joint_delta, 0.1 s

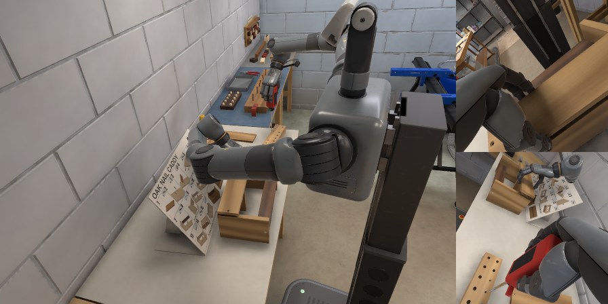R joints 53 101 -68 76 147 -81 -100, 452 -535 250, 4 3 -100, 18 98 4, 35, tips 17 20 124, 26 71 125, 6 72 125, -14 63 120. L joints 72 18 -81 60 -67 94 61, 426 -63 144, -3 3 -100, 99 15 -2, 69, tips 17 -5 124, 28 -91 125, 6 -90 125, -16 -88 121. Torso joints 781. Base. Camera -7 775 892, 41 -72 -57, -89 -44 -8

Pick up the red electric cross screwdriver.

R500503500504501501501485t507551476i497468488m500480492r500498499 L502497496496501507506485t503463494i498524499m501512498r498505500 B500500500
